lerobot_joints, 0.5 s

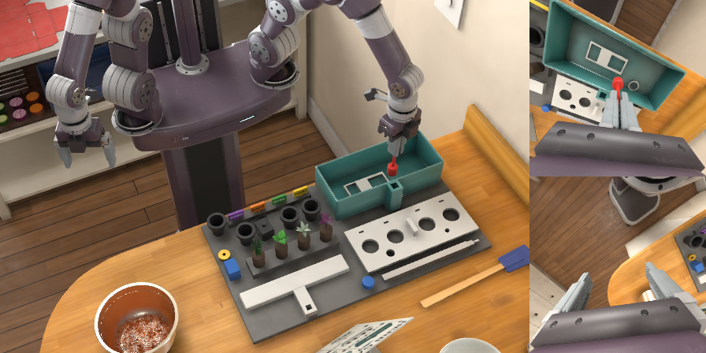R joints 50 -17 11 141 0 45 -25, 182 -334 261, 0 0 -100, 42 91 0, 94. L joints 29 22 15 106 1 38 -15, 388 370 178, 0 -1 -100, -26 96 -1, 7. Torso joints 825. Base. Camera 1378 -324 1519, -60 21 -77, 38 92 -5
{"right_j1.pos": 50.1, "right_j2.pos": -16.5, "right_j3.pos": 10.7, "right_j4.pos": 141.0, "right_j5.pos": 0.1, "right_j6.pos": 44.6, "right_j7.pos": -25.4, "right_grip.pos": 100, "left_j1.pos": 29.3, "left_j2.pos": 21.6, "left_j3.pos": 14.6, "left_j4.pos": 105.7, "left_j5.pos": 1.0, "left_j6.pos": 38.2, "left_j7.pos": -14.8, "left_grip.pos": 7, "t1.pos": 825.1, "forward.pos": 0.0, "left.pos": 0.0, "turn_left.pos": 0.0}

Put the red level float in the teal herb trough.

{"right_j1.pos": 50.1, "right_j2.pos": -16.5, "right_j3.pos": 10.7, "right_j4.pos": 141.1, "right_j5.pos": -0.1, "right_j6.pos": 44.5, "right_j7.pos": -25.3, "right_grip.pos": 100, "left_j1.pos": 35.6, "left_j2.pos": 31.5, "left_j3.pos": 15.1, "left_j4.pos": 96.9, "left_j5.pos": 0.1, "left_j6.pos": 36.1, "left_j7.pos": -20.4, "left_grip.pos": 0, "t1.pos": 825.2, "forward.pos": -0.1, "left.pos": 0.0, "turn_left.pos": 0.0}
